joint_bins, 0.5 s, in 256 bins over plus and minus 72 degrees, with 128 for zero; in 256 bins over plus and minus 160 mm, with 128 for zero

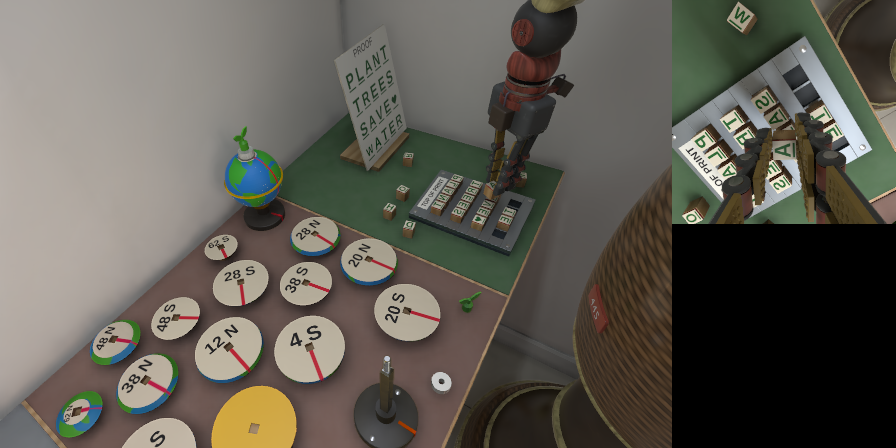R joints 48 4 66 94 1 15 -86, 300 -292 92, 1 0 -100, -61 79 0, 21. Torso joints 370. Base. Camera 438 338 602, 21 -66 -72, -97 -21 -8

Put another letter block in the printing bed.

136 128 130 132 126 123 77 26 128 128 128 128
